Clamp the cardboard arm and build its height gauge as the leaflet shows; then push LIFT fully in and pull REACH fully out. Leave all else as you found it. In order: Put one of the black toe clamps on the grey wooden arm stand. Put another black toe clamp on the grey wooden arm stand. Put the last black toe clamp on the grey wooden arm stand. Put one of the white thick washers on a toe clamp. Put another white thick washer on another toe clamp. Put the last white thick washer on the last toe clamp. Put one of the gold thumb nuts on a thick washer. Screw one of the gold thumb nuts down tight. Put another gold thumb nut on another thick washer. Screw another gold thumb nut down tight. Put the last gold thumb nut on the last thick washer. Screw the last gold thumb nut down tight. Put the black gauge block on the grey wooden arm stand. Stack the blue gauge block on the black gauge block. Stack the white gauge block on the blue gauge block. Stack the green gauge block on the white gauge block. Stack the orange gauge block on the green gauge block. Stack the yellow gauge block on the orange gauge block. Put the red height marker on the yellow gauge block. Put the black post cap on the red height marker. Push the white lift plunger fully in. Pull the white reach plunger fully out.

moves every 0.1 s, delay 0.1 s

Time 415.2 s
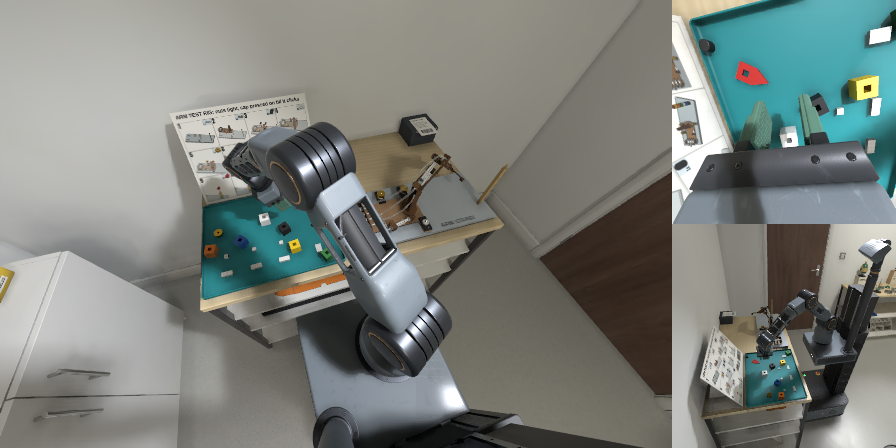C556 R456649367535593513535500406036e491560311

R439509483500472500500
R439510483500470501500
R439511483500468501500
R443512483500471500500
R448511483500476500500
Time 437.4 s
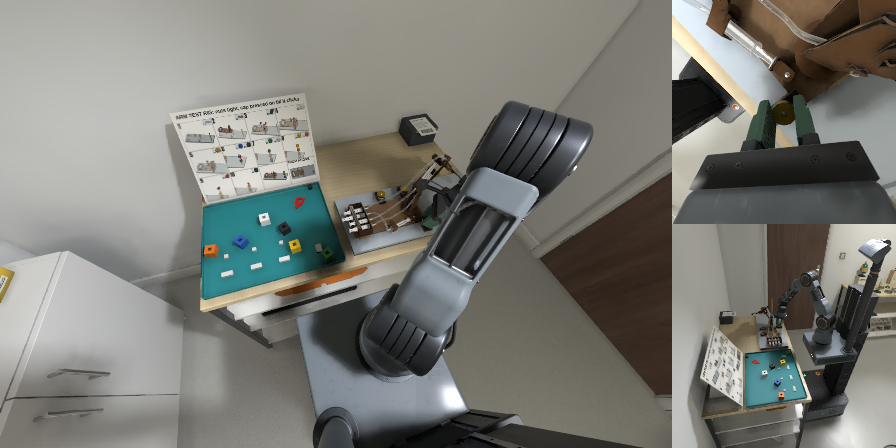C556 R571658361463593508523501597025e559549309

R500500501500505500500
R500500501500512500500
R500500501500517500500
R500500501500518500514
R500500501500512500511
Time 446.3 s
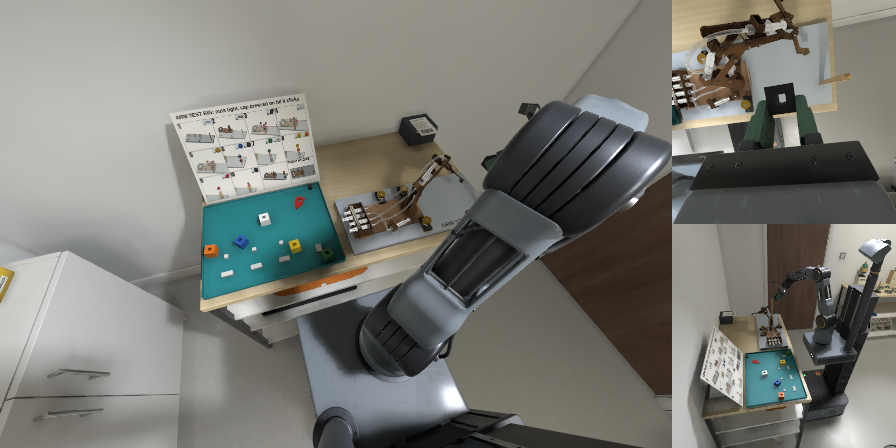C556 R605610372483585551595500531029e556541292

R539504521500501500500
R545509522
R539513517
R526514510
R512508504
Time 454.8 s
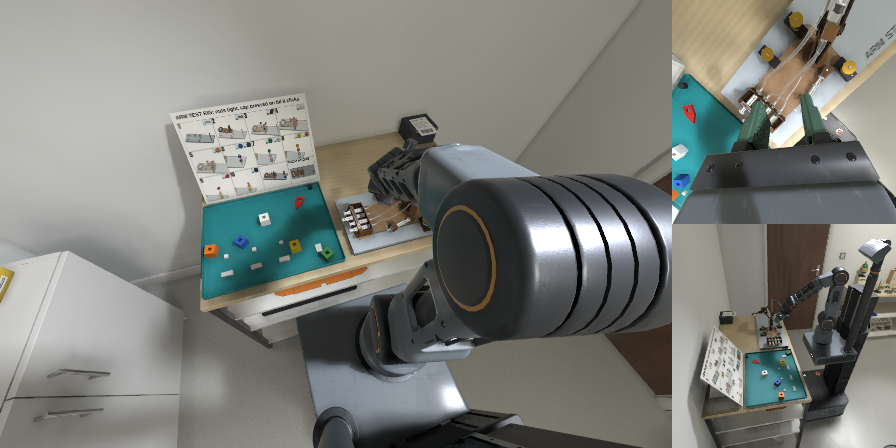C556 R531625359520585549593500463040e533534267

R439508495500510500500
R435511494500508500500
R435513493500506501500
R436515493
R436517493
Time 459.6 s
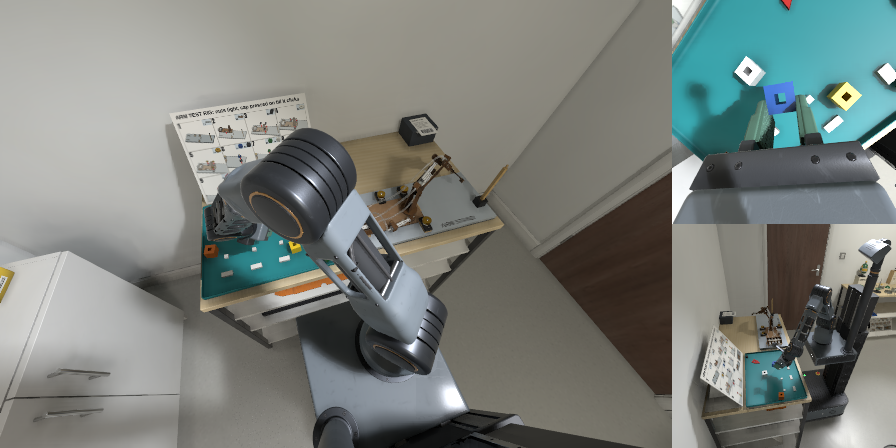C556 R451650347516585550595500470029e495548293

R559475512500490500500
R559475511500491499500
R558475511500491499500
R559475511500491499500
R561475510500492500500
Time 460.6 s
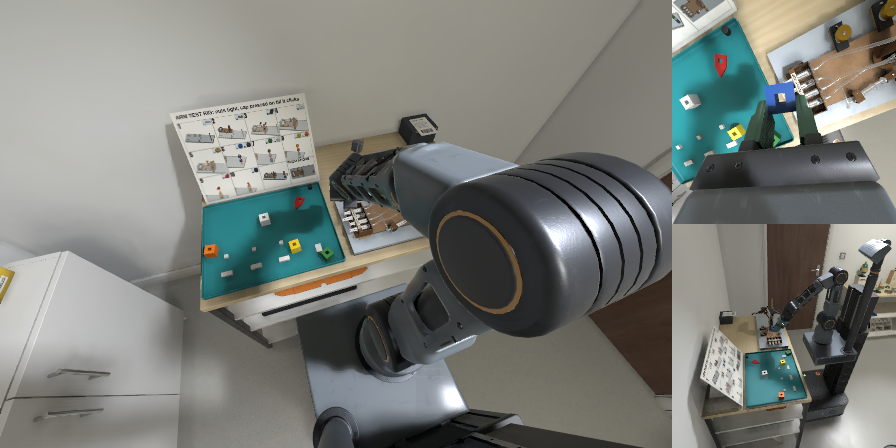C556 R513625359497585552600500504029e534534265

R548484507500494500500
R552485508500494500500
R557484509500493499500
R560485510500492500500
R562487510500492500500
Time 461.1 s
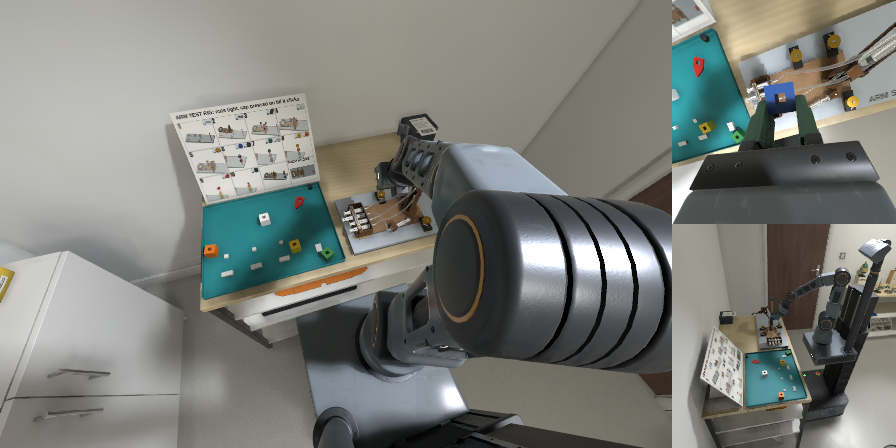C556 R537617363492585552599500515029e532535263

R564489510500494500500
R564491511499495500500
R564493512499495500500
R565496513500496500500
R565499513500497500500
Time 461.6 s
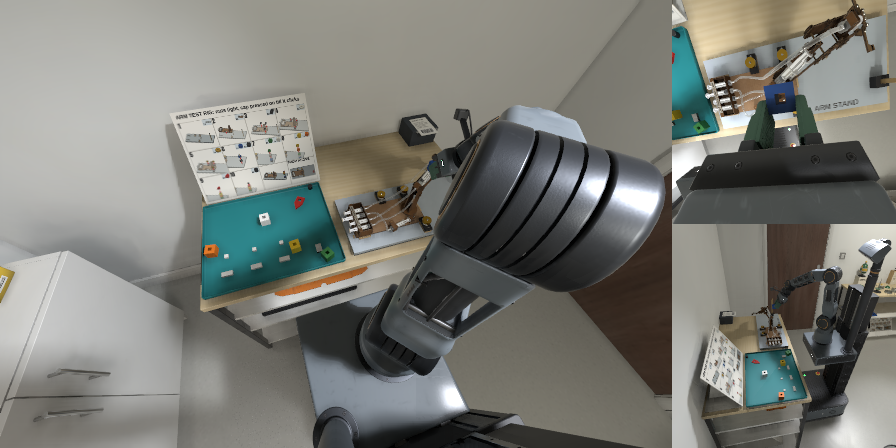C556 R570612368486585550596500527029e537535278

R564501513500498500500
R565504515
R564506515
R562508515
R557509515
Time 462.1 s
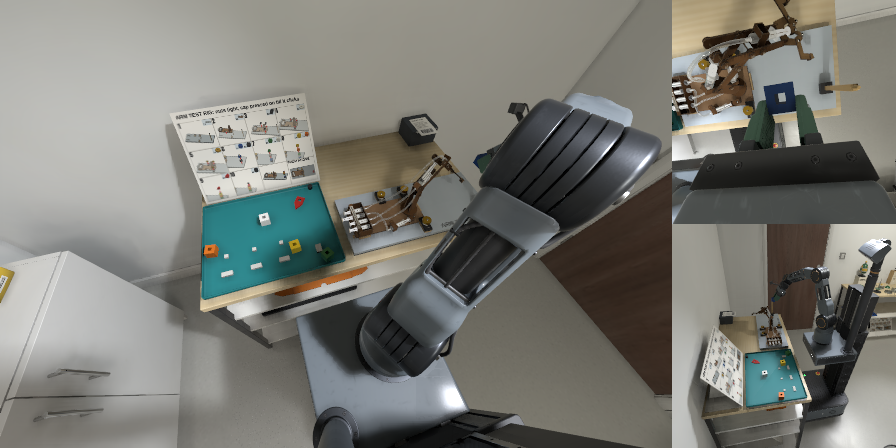C556 R604612376484585550595500530029e556541294

R545509513
R531508510
R516504506
R506501503
hold
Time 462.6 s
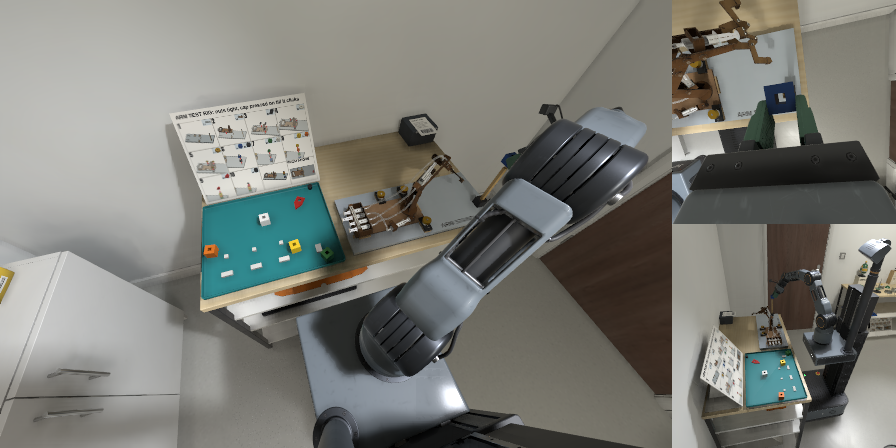C556 R625616381484585550595500530029e571552303

hold
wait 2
R500500501
hold
hold
R499500500
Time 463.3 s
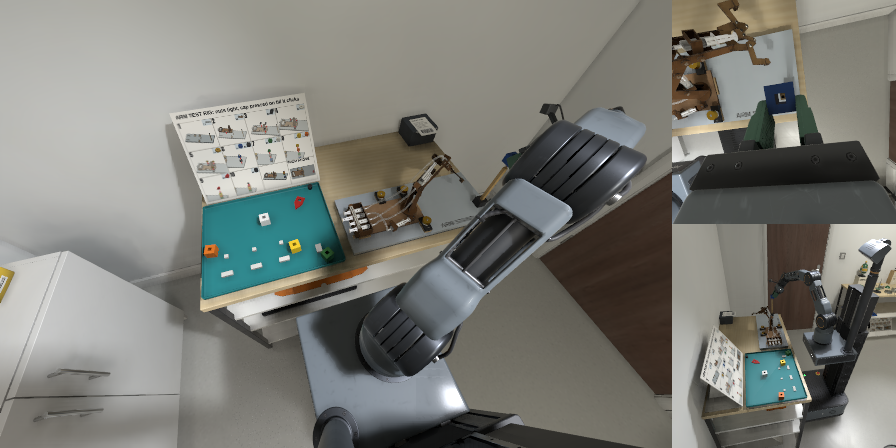C556 R625616382484585550595500530029e571552303

hold
hold
R500502500
R500504500501499500500
R500505500
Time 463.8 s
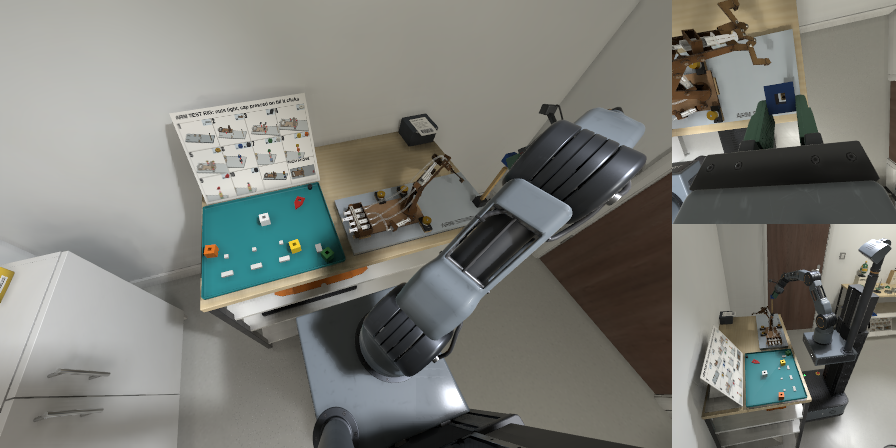C556 R625617382484585550595500530029e571552303

R500505500
R500505500
R500506500
R500506500
R500506500
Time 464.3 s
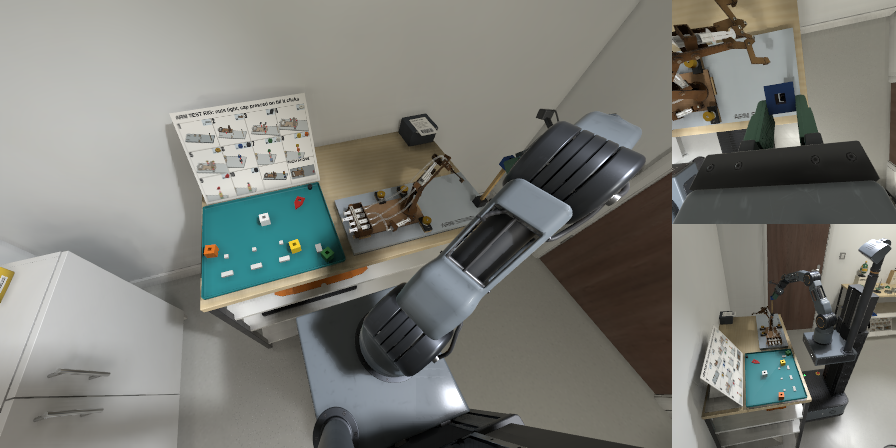C556 R625620382484585551595500531029e572553304

R499506500
R500506500
R500505500
R500505500
R499506500
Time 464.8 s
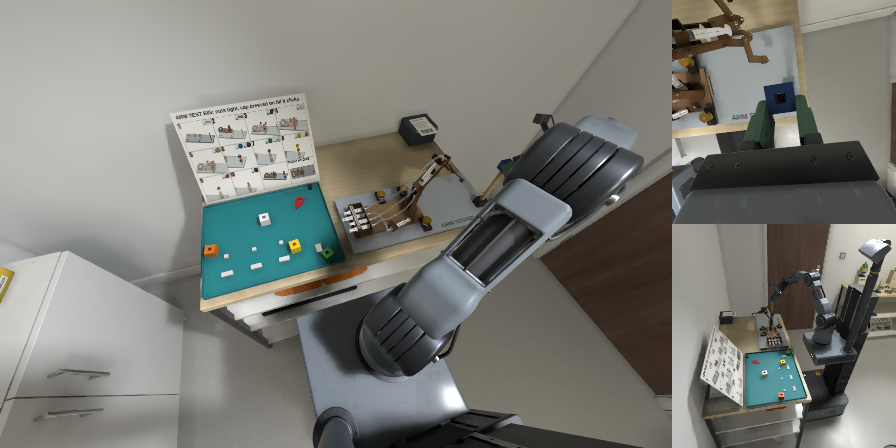C556 R625623382484585551595500531029e572554304

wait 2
R500500500
hold
R500501500
R500510500
R500521500
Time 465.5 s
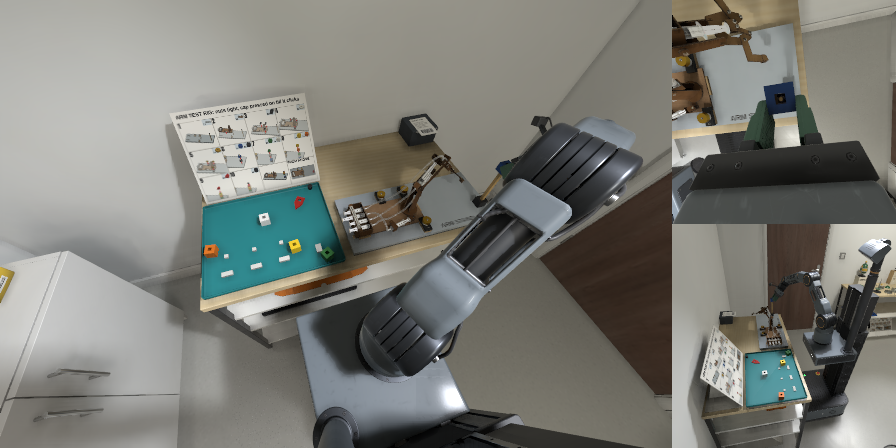C556 R625624382484585551595500531029e573554305

R499530500
R499534500
R499536500
R499538500
R499537500
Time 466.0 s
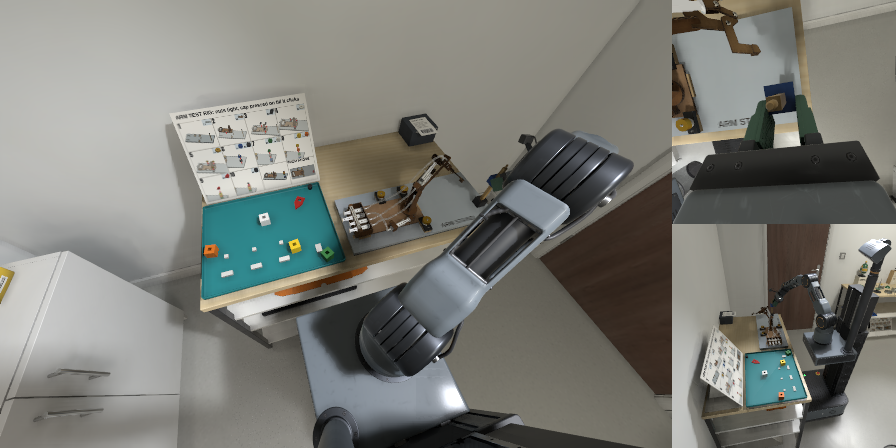C556 R625639382484585551595500531029e576558307

R499535500
R499528500
R499519500
R499510499
hold
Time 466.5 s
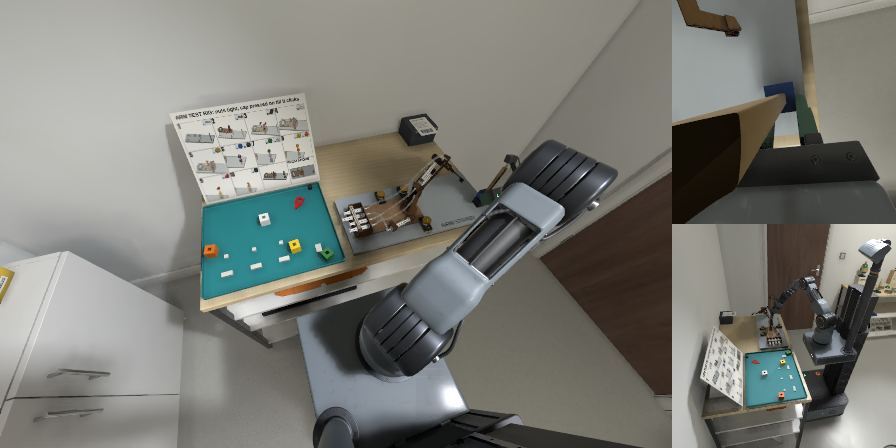C556 R625655382484585551595500531029e580565311

hold
R500500500500500500500
hold
hold
hold
R500500500500500500515
R500500500500500500511
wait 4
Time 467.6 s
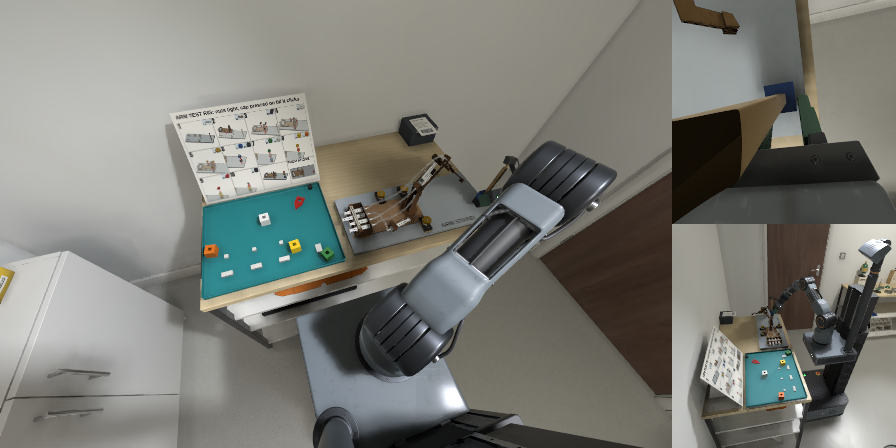C556 R625655382484584551595500531038e581565311

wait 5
R500500499499499500500
hold
R500500500
hold
hold
R502498492
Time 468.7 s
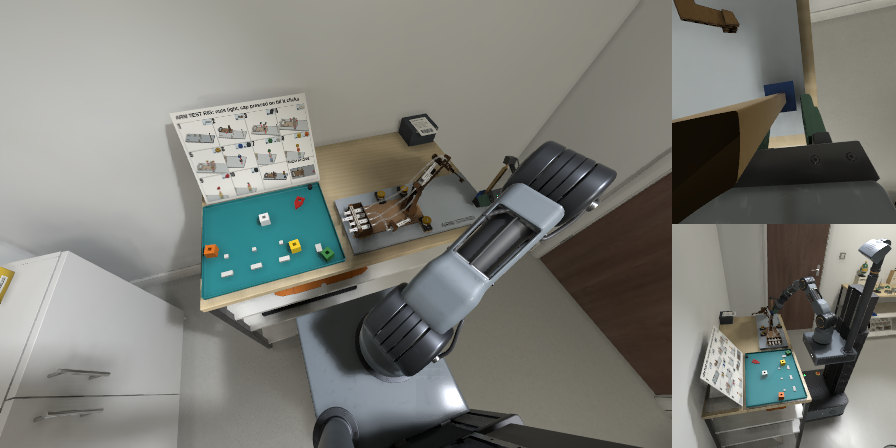C556 R625655382483585550595500531040e581565311

R505495480
R504492475
R500490479
R485487484
R468482486500500500497
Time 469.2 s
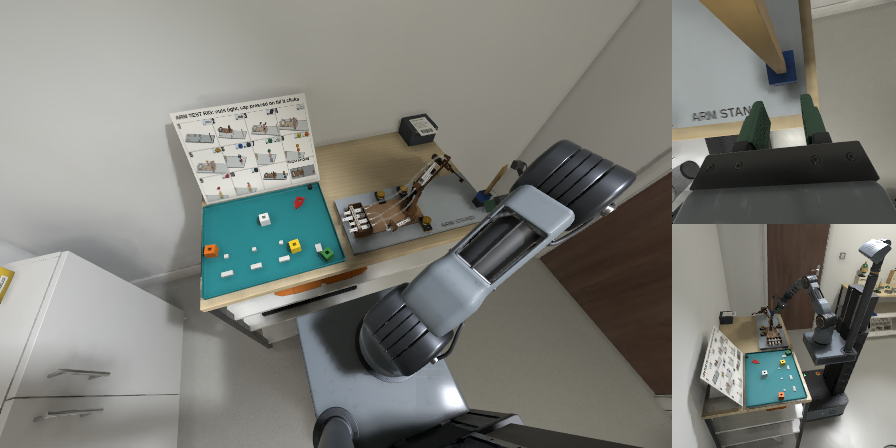C556 R626653374484585551595500531040e580561306

R453478488
R444476490
R438477492
R437478493
R437479494500499500500
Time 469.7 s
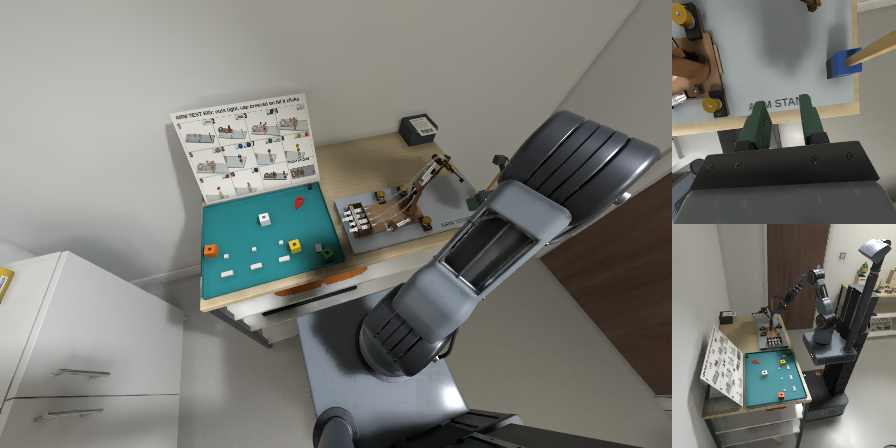C556 R602642367484585551595499531037e562545298

R435480494
R435481495500499501500
R435483496
R435485497499499501500
R433486498
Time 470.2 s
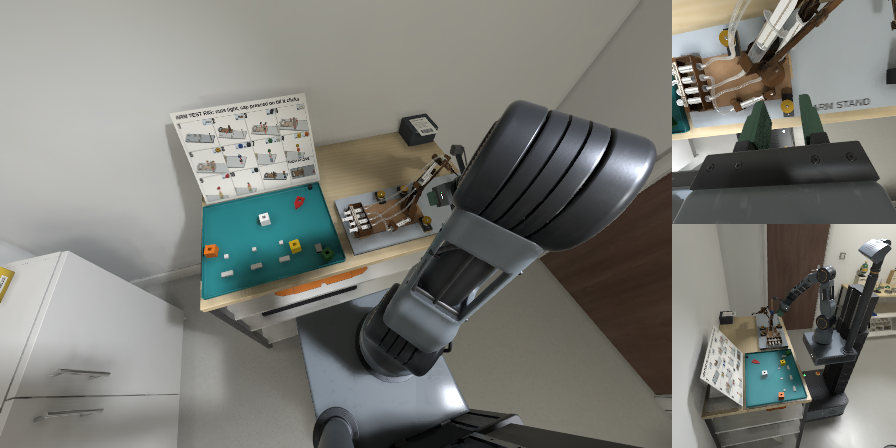C556 R565631362484585551595499532037e537535280

R433487499500499501500
R432489499
R432492499
R432494500500499500500
R432496501
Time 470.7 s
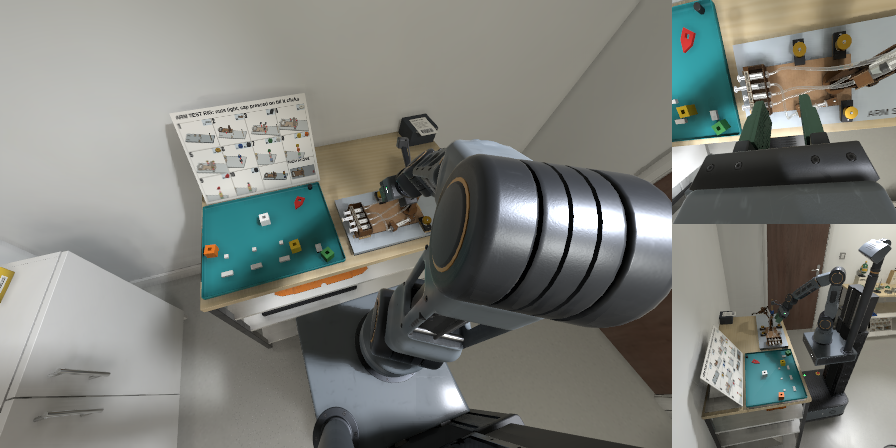C556 R530626361484585550595499532037e533534267

R431498502500499501500
R430502503
R431505504
R431509504
R432513504
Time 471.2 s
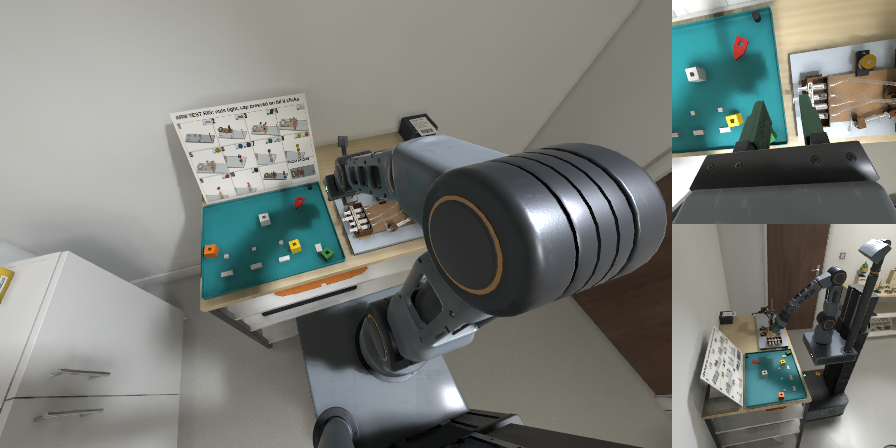C556 R495627361484585550594499533037e530534276

R433519505500499501500
R434524506
R438529505
R441534504
R445538502
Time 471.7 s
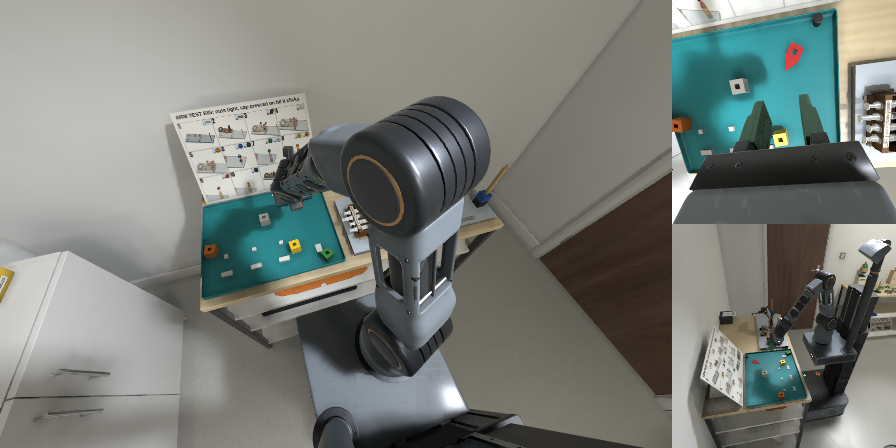C556 R465637362483585549594499533037e516538290

R450539499
R461532496
R472522494
R484511496
hold
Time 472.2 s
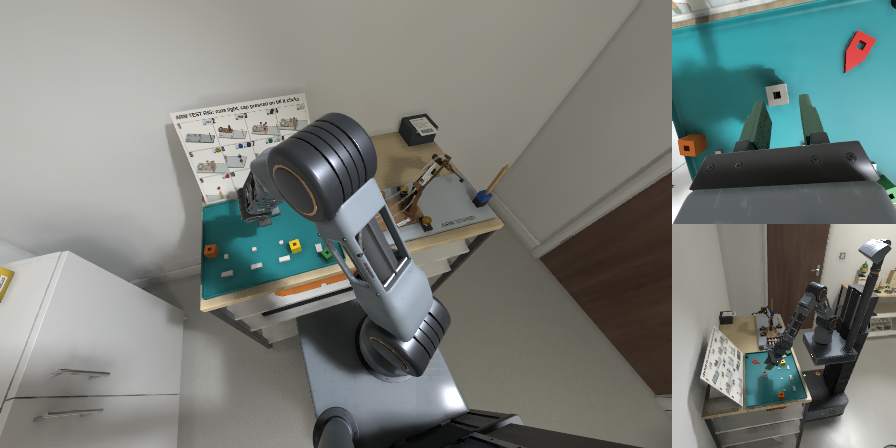C556 R443654361483585549594499533037e497549300

R499501500
hold
hold
R500505501
R499513502501500501500
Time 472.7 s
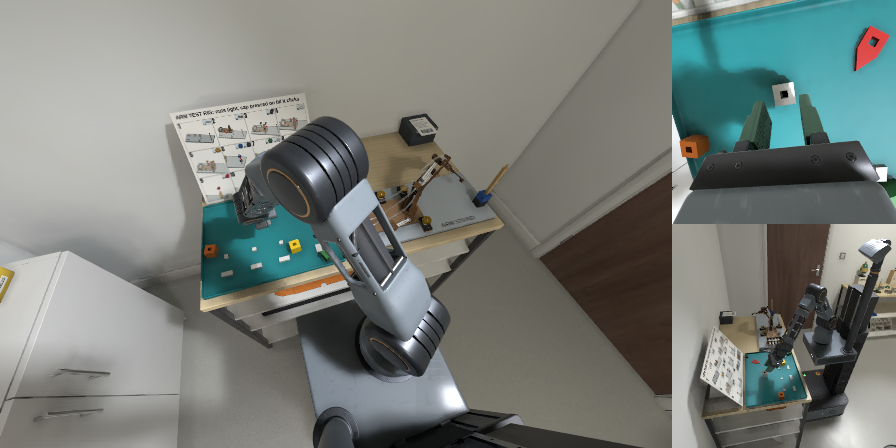C556 R441655360483585550594500534037e496550301

R499520502
R500523501500501500500
R500520500
R500515500
R500508500
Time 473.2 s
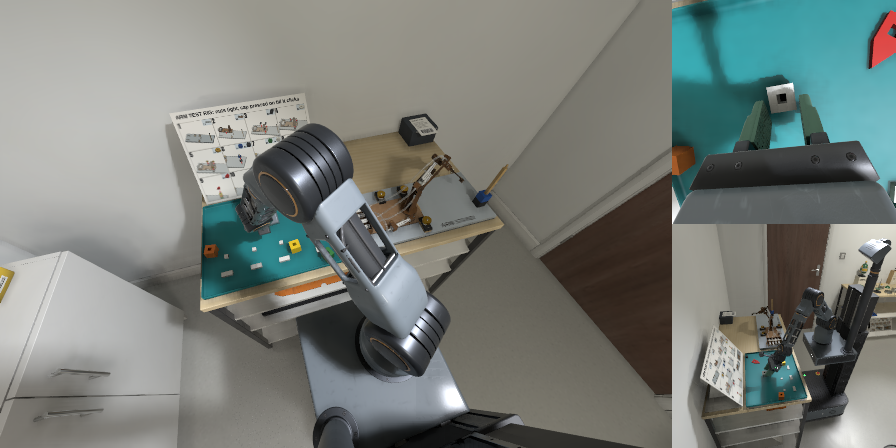C556 R441664361483585550595500533037e491555304

hold
hold
R500500500500500500463
hold
hold
hold
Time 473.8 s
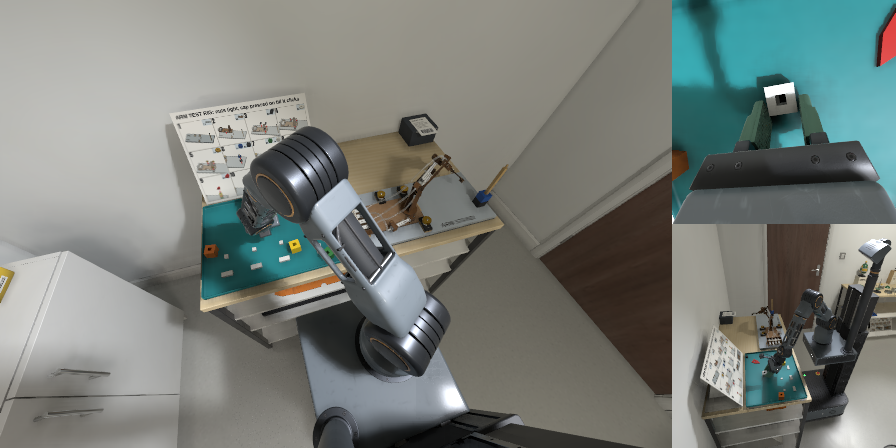C556 R441666361483585550595500533030e490556305

hold
hold
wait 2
R500490500
R502479500
R508475499
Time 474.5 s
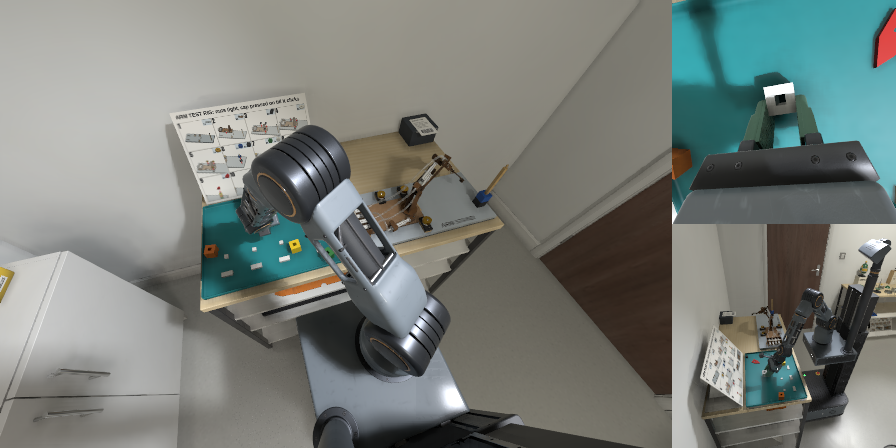C556 R441663361483585550594500533029e491556305

R515474500
R527469500
R539462499
R547460499
R551461499500501500500
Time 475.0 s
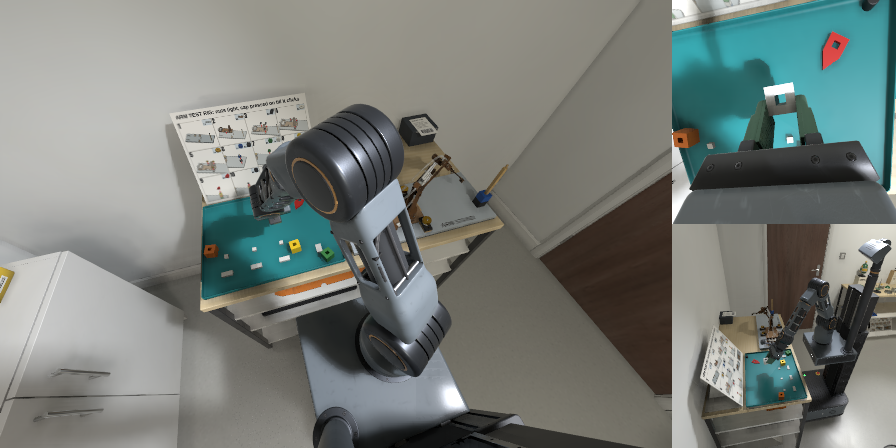C556 R457645361482585550594500533029e508542295

R554463498
R555466498
R557469498
R558471498
R560474498500501499500
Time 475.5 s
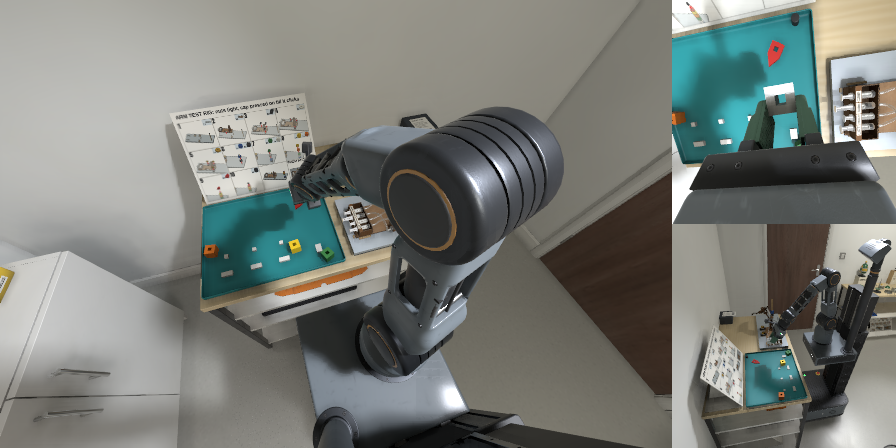C556 R486627360482584550595501532029e529534277

R561477499
R563480500
R565483500
R564487501
R566489502499501499500
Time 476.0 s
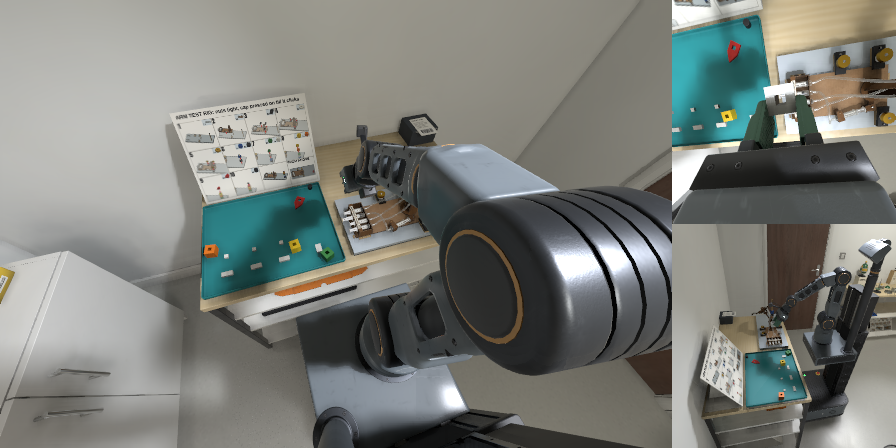C556 R515618360482584551595501532029e534535263

R566492503
R566495504500501500500
R566497505
R566499506500501499500
R566501508
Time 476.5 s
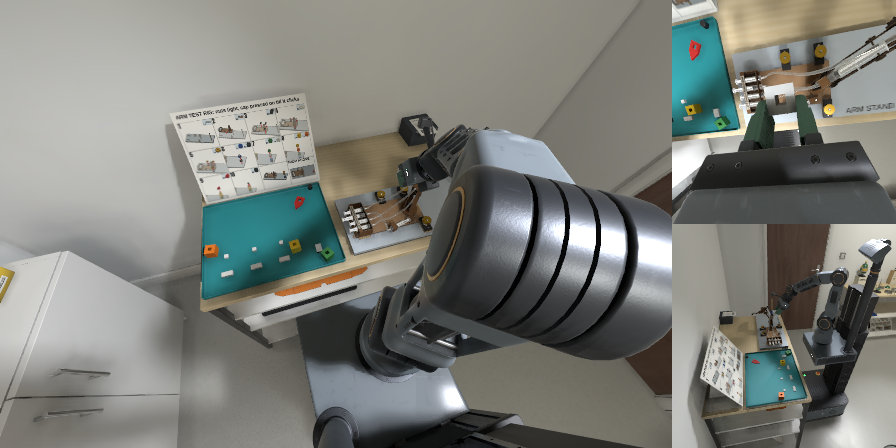C556 R549614363482584551595501531029e531534266

R566502509
R567503511
R566503512
R565504514499501500500
R564504515
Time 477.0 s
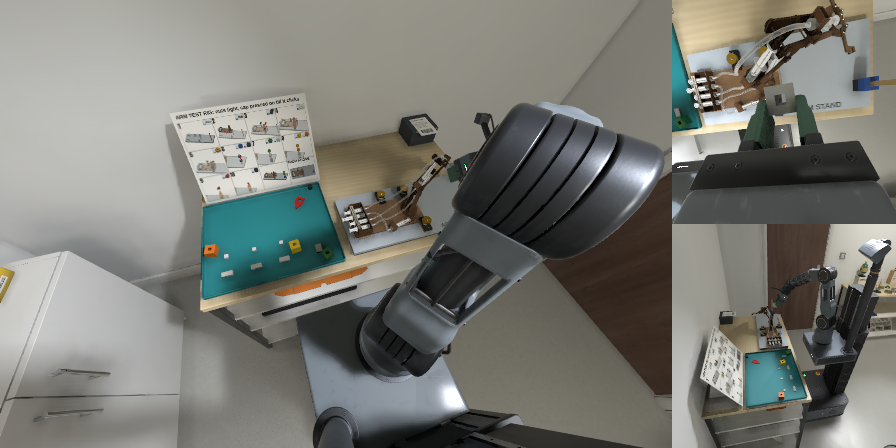C556 R586615370483585551595501531029e546537286

R565504517
R563503518
R559503518
R554502517
R541502513
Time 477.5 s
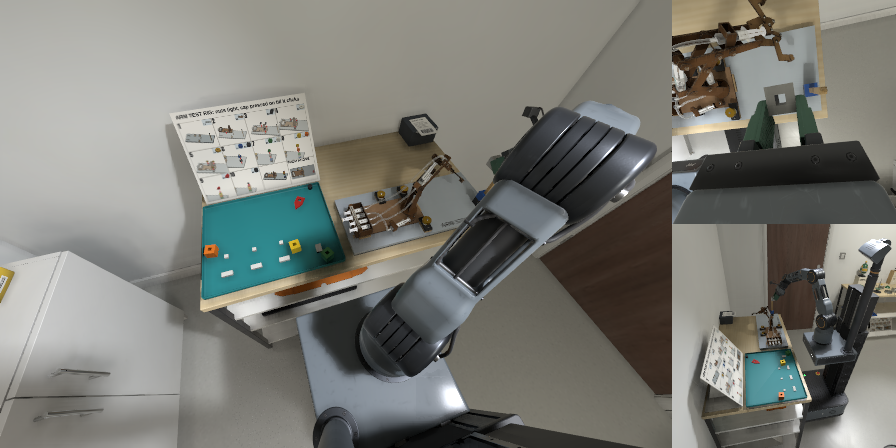C556 R617616380483585550595501531029e566548300

R527501509
R513500505
R505500502
hold
R500501500
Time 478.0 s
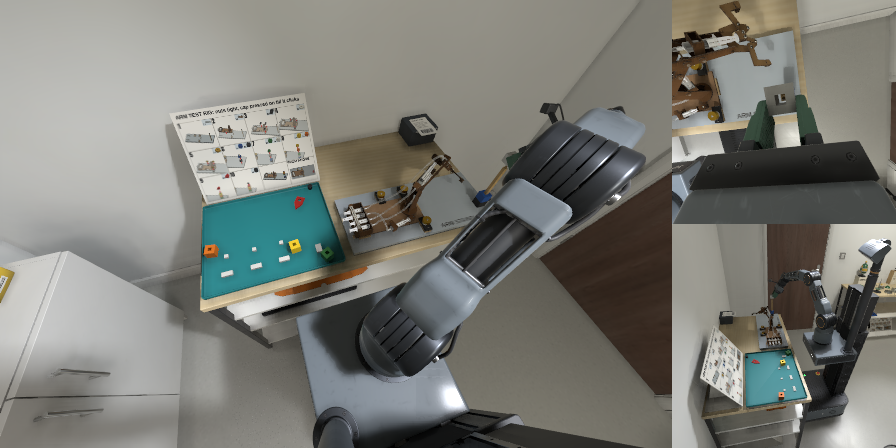C556 R625616382483585550595501530029e571553304

hold
hold
R500501500
R500503500501500500500
R499504500
R499505500
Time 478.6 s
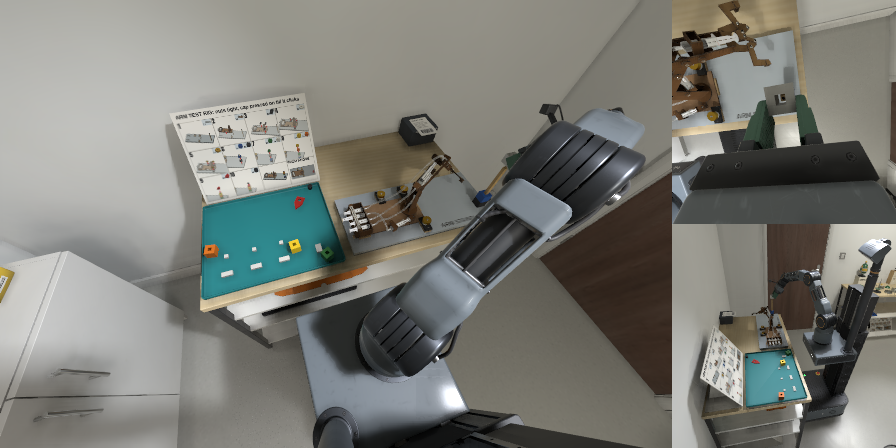C556 R625617382483585551595501530029e571553304

R500506500
R500506500
R500506500
R500505500
R500506500
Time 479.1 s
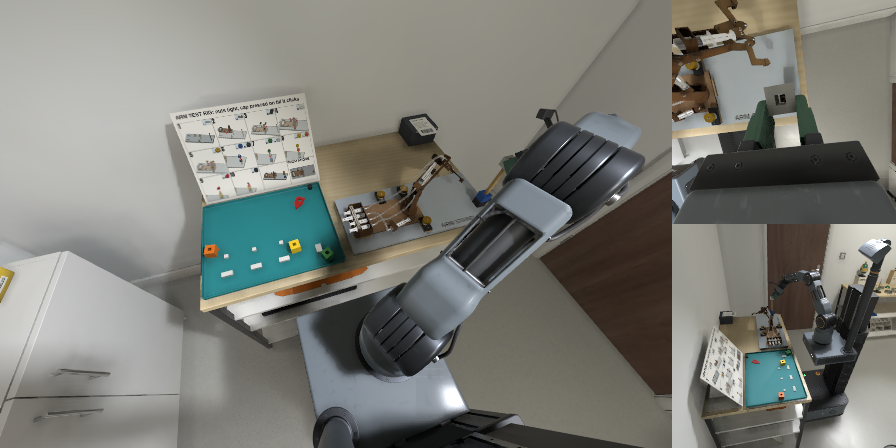C556 R625620382483584551595500530029e572553304

R500506500
R500506500
R500506500
R500505500
R500504500
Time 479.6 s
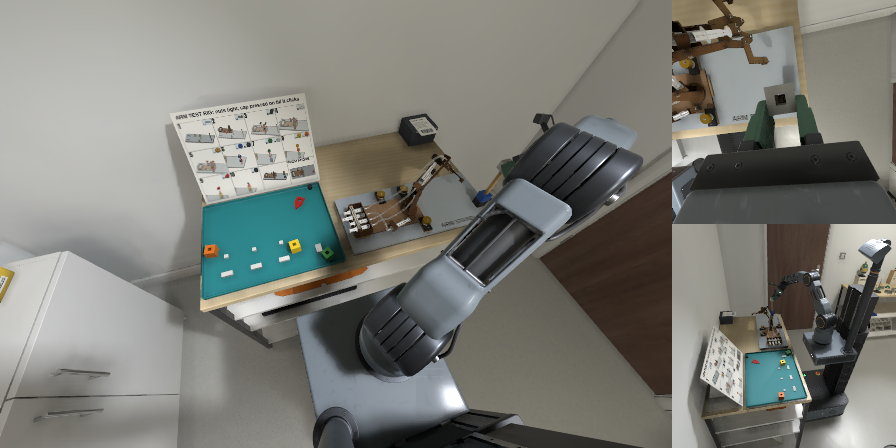C556 R625623382483584551595500530029e573554304

hold
hold
hold
R500508500
R499517500
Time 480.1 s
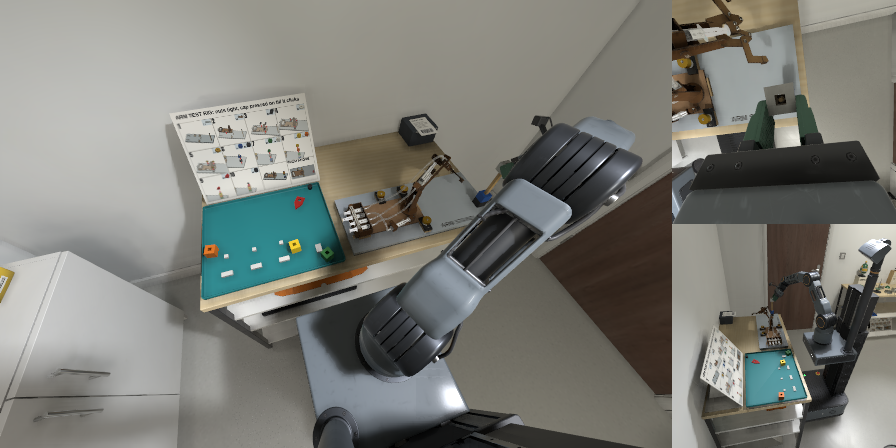C556 R625625382483584551595500530029e573554305

R499525500
R499528500
R500531500
R499531500
R499530500
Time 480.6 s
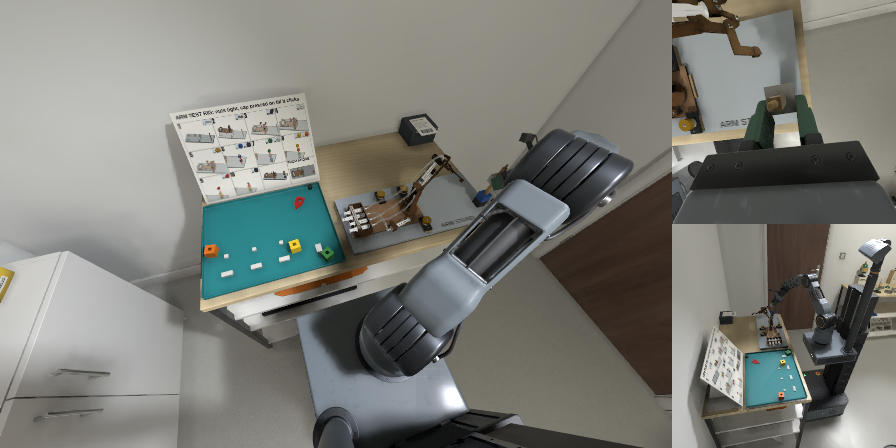C556 R625638382483584551595500530029e576558307

R499526500
R499520500
R499513500
R499507500
hold
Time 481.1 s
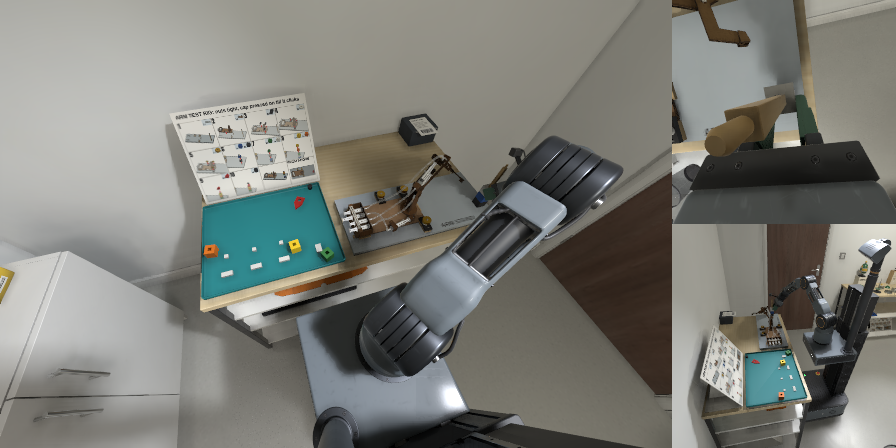C556 R625649382484584551595500530029e579562310

hold
R500500500500500500500
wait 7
R500500500500500500514
R500500500500500500511
hold
hold
hold
hold
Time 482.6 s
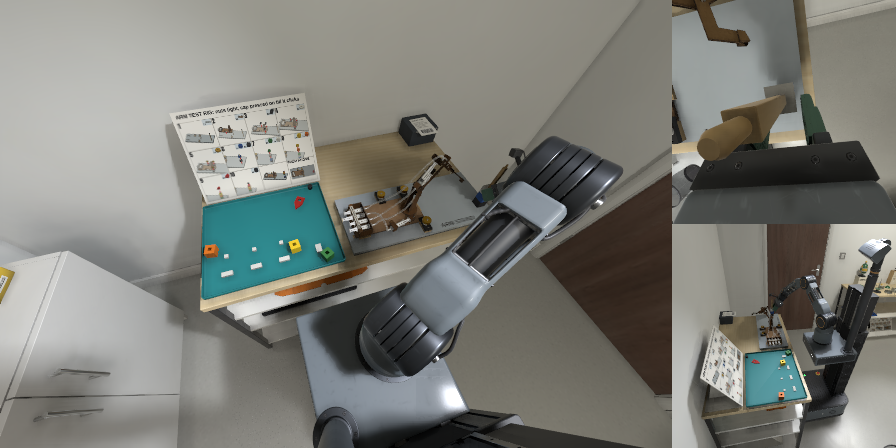C556 R625649382484584551595500530040e579562310

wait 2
R503497489
R505494479
R503491477
R497489481500502500500
R485482485500507500500
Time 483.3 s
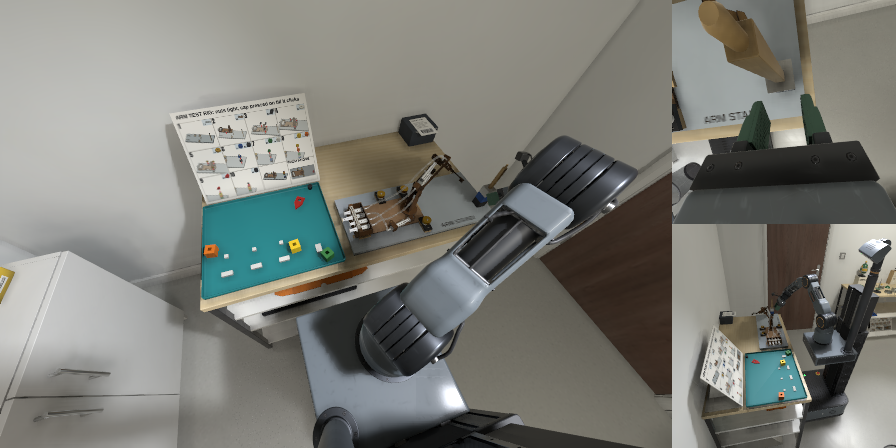C556 R626646376484584552595500530040e578559306

R472475487501511500493
R460469488502514500500
R453466488502517500500
R449466489502518500500
R446468491502518501500
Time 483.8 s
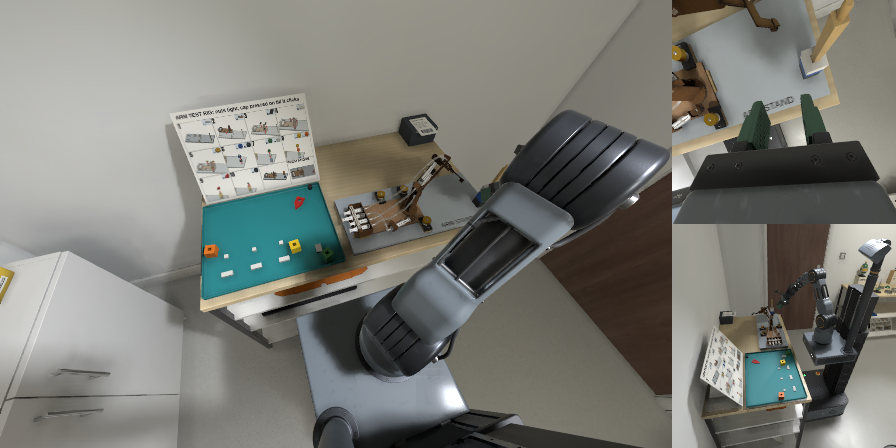C556 R611633368495583556600500509038e561543295

R445472493502518501500
R445475494502517500500
R452482496502514500500
R460488498502512500500
R465492500501511500500
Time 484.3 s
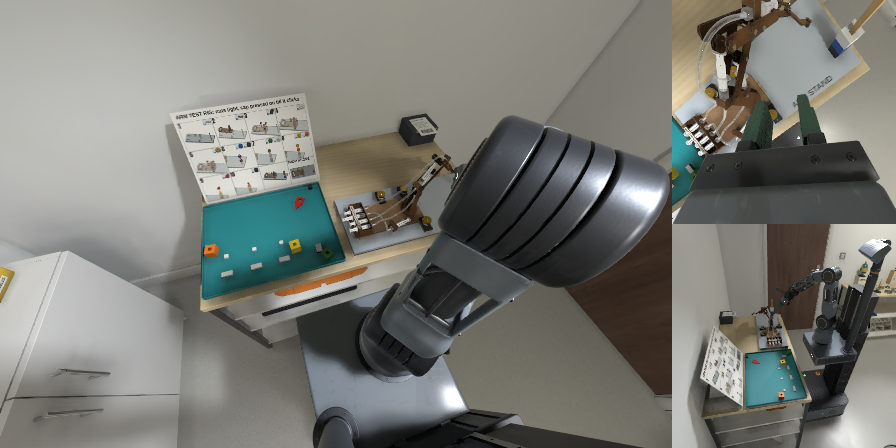C556 R581619363515580558597500475033e534534273

R467493500501510500500
R469496500501510500500
R471499500501510500500
R471500501501509500500
R470502500502509500500
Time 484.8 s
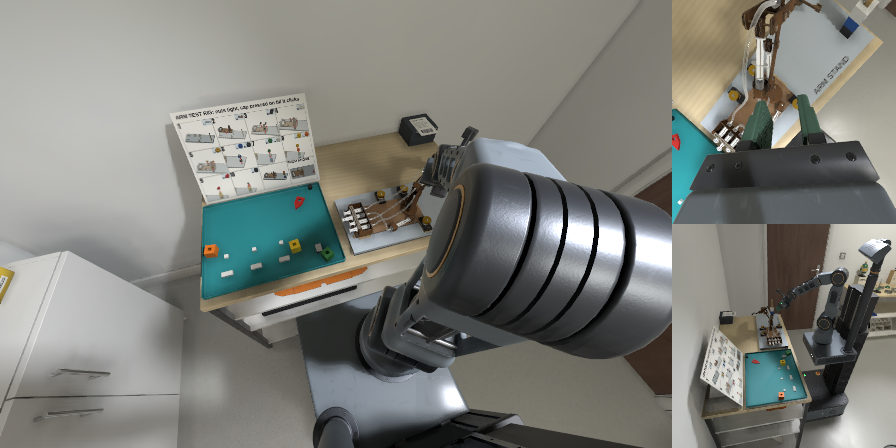C556 R566617362525579556592499460033e531534265

R468506500502511500500
R467509500502512500500
R466510500501512499500
R459516497501514499500
R450524494502516499500
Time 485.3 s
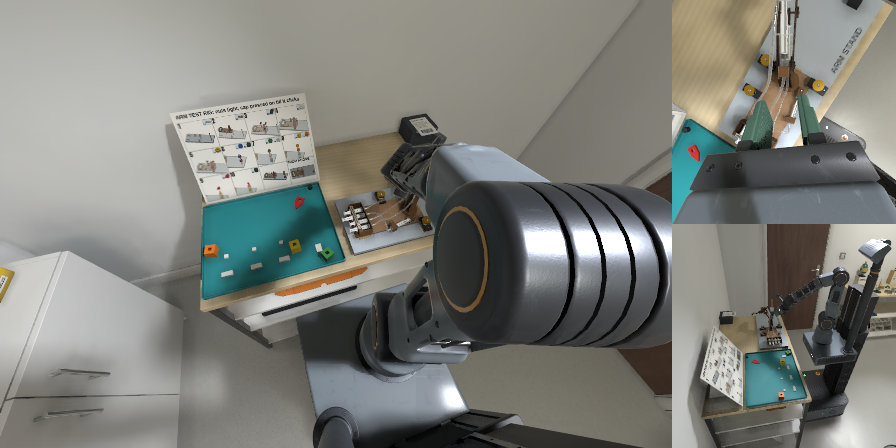C556 R549620362537577552582499443033e533534266

R447531490502514500500
R449534486502510500500
R450535481501507500500
R451534476
R451532470
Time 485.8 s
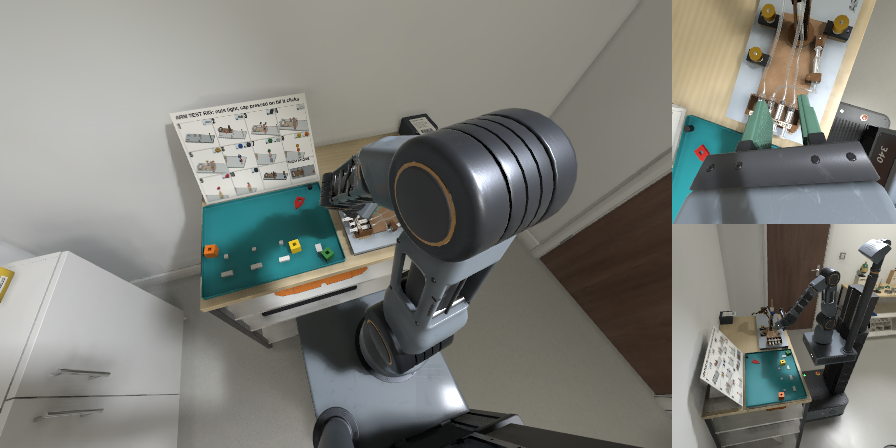C556 R523635355549575545568500427033e526535283

R452530466
R456526464
R460521465
R469514470
R479509478
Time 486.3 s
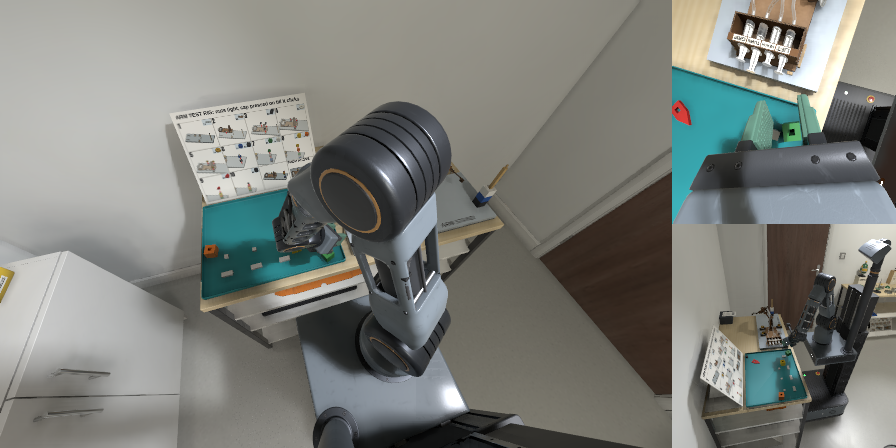C556 R499649337549574545568500426033e510540288

R489505488
hold
hold
hold
R501508502499501501500
